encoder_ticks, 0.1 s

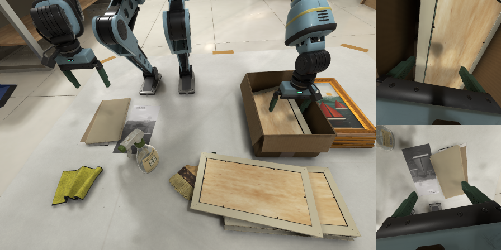R joints 27 16 -21 127 7 -102 26, 341 -201 263, 0 0 -100, 0 -100 0, 110. L joints 31 47 -15 65 60 -46 -15, 311 551 85, 0 -4 -100, -2 -100 4, 110. Torso joints 18. Camera 837 215 604, -65 -10 -76, -6 99 -8
2354,2232,1814,3493,2129,890,2349,110,2396,2585,1874,2786,2728,1525,1876,110,18

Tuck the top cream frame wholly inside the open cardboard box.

2354,2232,1814,3493,2129,890,2349,110,2395,2582,1868,2792,2686,1531,1912,110,18
